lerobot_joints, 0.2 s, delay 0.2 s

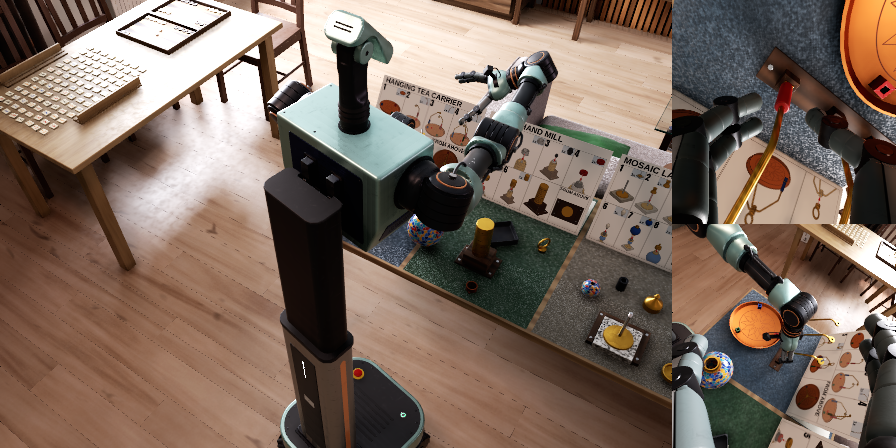R joints 72 -16 28 53 -109 -24, 584 102 506, -42 72 -55, 68 65 33, 126, tips 0 -75 146, 12 74 147, -12 74 147. L joints 23 6 62 5 -76 -46, 570 296 108, 15 2 -99, -72 69 -9, 36, tips 0 27 145, 12 -26 147, -12 -26 147. Torso joints 931. Base. Camera -652 -751 1546, 44 52 -73, 73 -68 -5
{"right_j1.pos": 71.5, "right_j2.pos": -16.0, "right_j3.pos": 28.1, "right_j4.pos": 53.0, "right_j5.pos": -108.5, "right_j6.pos": -23.6, "right_grip.pos": 100, "right_thumb_x.pos": 0.0, "right_thumb_y.pos": -74.9, "right_thumb_z.pos": 145.6, "right_index_x.pos": 11.5, "right_index_y.pos": 73.7, "right_index_z.pos": 146.7, "right_middle_x.pos": -11.5, "right_middle_y.pos": 73.7, "right_middle_z.pos": 146.7, "left_j1.pos": 22.7, "left_j2.pos": 6.2, "left_j3.pos": 62.3, "left_j4.pos": 4.9, "left_j5.pos": -76.5, "left_j6.pos": -46.3, "left_grip.pos": 28, "left_thumb_x.pos": 0.0, "left_thumb_y.pos": 27.0, "left_thumb_z.pos": 145.1, "left_index_x.pos": 11.5, "left_index_y.pos": -26.0, "left_index_z.pos": 146.6, "left_middle_x.pos": -11.5, "left_middle_y.pos": -26.0, "left_middle_z.pos": 146.6, "t1.pos": 930.7, "forward.pos": 0.0, "left.pos": 0.0, "turn_left.pos": 0.0}

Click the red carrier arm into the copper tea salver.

{"right_j1.pos": 71.6, "right_j2.pos": -16.0, "right_j3.pos": 27.9, "right_j4.pos": 52.9, "right_j5.pos": -108.5, "right_j6.pos": -23.6, "right_grip.pos": 100, "right_thumb_x.pos": 0.0, "right_thumb_y.pos": -74.9, "right_thumb_z.pos": 145.6, "right_index_x.pos": 11.5, "right_index_y.pos": 73.6, "right_index_z.pos": 146.8, "right_middle_x.pos": -11.5, "right_middle_y.pos": 73.6, "right_middle_z.pos": 146.8, "left_j1.pos": 23.3, "left_j2.pos": 6.2, "left_j3.pos": 60.8, "left_j4.pos": 5.0, "left_j5.pos": -76.0, "left_j6.pos": -46.5, "left_grip.pos": 28, "left_thumb_x.pos": 0.0, "left_thumb_y.pos": 26.7, "left_thumb_z.pos": 145.2, "left_index_x.pos": 11.5, "left_index_y.pos": -24.9, "left_index_z.pos": 146.7, "left_middle_x.pos": -11.5, "left_middle_y.pos": -24.9, "left_middle_z.pos": 146.7, "t1.pos": 930.7, "forward.pos": 0.1, "left.pos": 0.2, "turn_left.pos": 0.0}
